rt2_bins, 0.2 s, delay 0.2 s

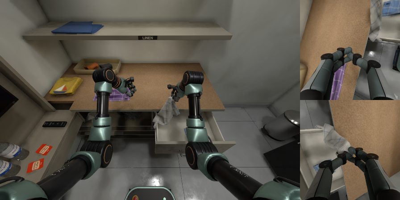R 641 -157 936, 40 16 -90, 92 -7 40, 0, tips 0 -6 144, 12 3 147, -12 0 145. L 647 104 976, 44 -42 -79, -90 -21 -38, 0, tips 0 2 142, 12 -3 146, -12 -3 144. Base. Head 0 48. Camera 134 0 1465, 67 0 -75, 0 -100 0

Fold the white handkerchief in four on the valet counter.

0 128 128 128 128 128 128 254 128 128 128 128 128 128 128 128 128 128 128 128 128 128 128 255 128 128 128 128 127 129 128 127 128 128 128 128 128 128
